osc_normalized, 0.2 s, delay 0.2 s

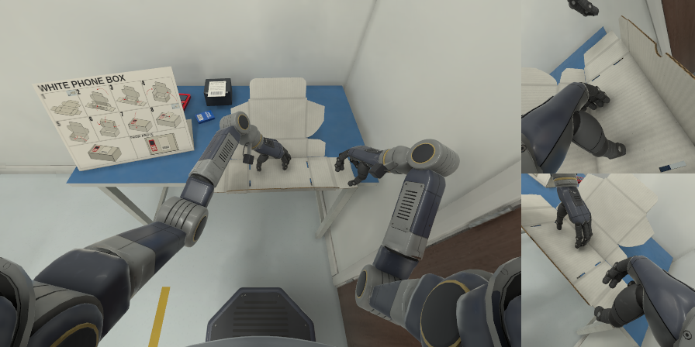R 475 -262 908, -1 16 -99, 91 40 6, 41, tips 15 17 124, 23 73 125, 6 73 124, -10 40 65, -21 39 59. L 570 -43 817, 1 0 -100, -12 99 -1, 78, tips 15 0 124, 21 -93 126, 4 -93 125, -13 -95 121, -28 -96 107. Base. Head 0 55. Camera 104 -1 1445, 57 0 -82, 0 -100 0

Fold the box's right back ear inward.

[0.256, -0.029, -0.040, 0.021, 0.010, -0.044, 0.13, 0.000, 0.000, 0.000, 0.000, 0.000, 0.000, 0.000, 0.000, 0.000, 0.000, 0.000, 0.000, 0.000, 0.000, 0.000, 0.000, 0.000, 0.000, 0.000, 0.000, 0.000, -0.64, 0.000, 0.000, 0.000, 0.000, 0.000, 0.000, 0.000, 0.000, 0.000, 0.000, 0.000, 0.000, 0.000, 0.000, 0.000, 0.000, 0.000, 0.000, 0.000, 0.000]
